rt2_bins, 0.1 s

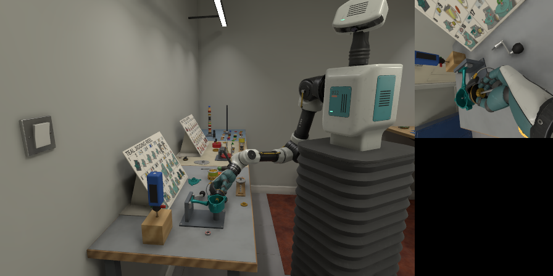R 472 -201 872, 46 88 -14, 65 -44 -62, 20, tips 15 29 125, 24 64 126, 6 65 126, -10 41 66, -21 39 60. Base. Camera 852 628 1300, -37 -91 -21, -92 38 -2

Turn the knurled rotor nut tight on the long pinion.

0 128 128 127 140 151 128 244 129 134 127 127 125 127 128 125 128 128 128 126 128 128 126 128 128 128
